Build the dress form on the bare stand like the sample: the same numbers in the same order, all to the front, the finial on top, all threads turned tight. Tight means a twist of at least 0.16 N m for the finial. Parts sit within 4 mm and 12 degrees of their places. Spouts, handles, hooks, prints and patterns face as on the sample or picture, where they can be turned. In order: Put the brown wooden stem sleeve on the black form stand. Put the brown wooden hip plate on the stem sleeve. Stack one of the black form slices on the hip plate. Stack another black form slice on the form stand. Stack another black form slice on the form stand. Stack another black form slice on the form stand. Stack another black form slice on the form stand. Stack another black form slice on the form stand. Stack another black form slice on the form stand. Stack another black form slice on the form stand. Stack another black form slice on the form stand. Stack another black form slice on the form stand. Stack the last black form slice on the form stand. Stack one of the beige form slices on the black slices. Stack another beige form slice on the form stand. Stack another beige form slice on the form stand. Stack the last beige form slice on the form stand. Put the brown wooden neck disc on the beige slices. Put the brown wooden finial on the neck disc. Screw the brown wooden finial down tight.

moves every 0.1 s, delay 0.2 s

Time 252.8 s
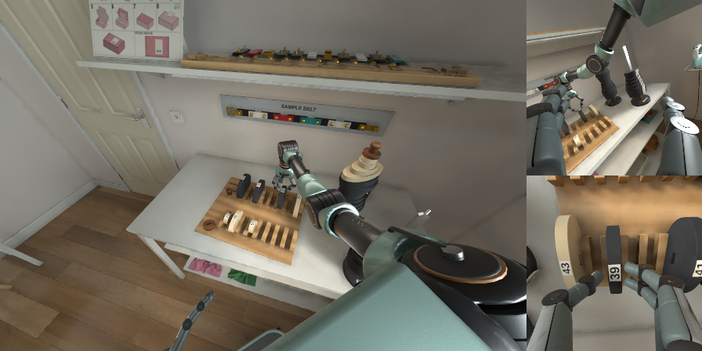C543 R528663402500600499405500532029t500476645i512522647m488522647e546601326 L482618262583495556553540425126t500575645i512426647m488426647e463611155 E474543

hold
hold
hold
R500500499t500504500i500495500m500495500
R500501499501501499500
Rt500504500i500495500m500495500
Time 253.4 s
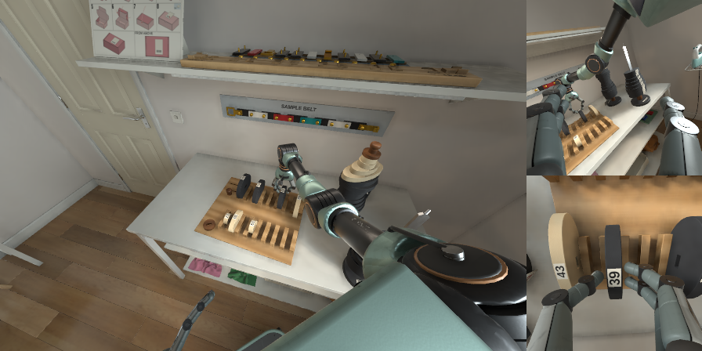C543 R527666403500600499405500531029t500476645i512522647m488522647e546601326 L482618262583495556553540425126t500575645i512426647m488426647e463611155 E474543

Rt500504500i500495500m500495500
Rt500504500i500495500m500495500
Rt500499500i500500499m500497500
Rt500510496i500492497m500492497
R501498499t500521490i500484493m500484493
R501489499t500529484i500478490m500478489
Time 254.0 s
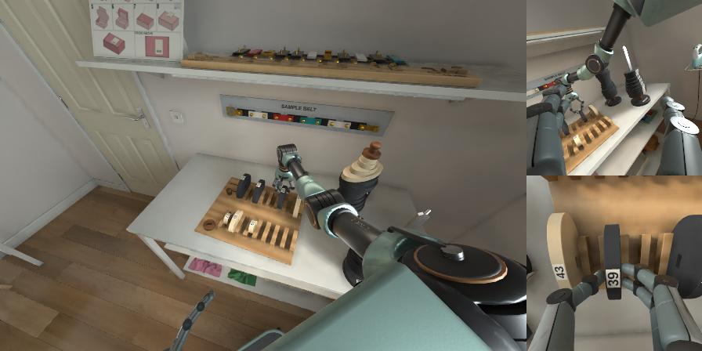C543 R527666403501600500405501532020t500480646i512517647m488516647e546601326 L482618262583495556553540425126t500575645i512426647m488426647e463611156 E474543

R500476499t500528486m500479490
R497463500501499501500m500479490
R493455502503497501500
R486453508507492500500
R479455513511489500500
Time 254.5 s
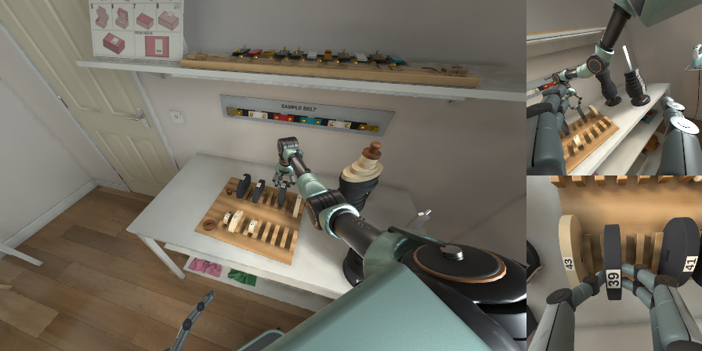C543 R527656403500600501405500531016t500482644i512515646m488515646e547601325 L482618262583495556553540425126t500575645i512426647m488426647e463611155 E474543

R476457514513487500500
R477460513514487500500
R480463512514488500500
R484467510513490500500
R488473508511492500500
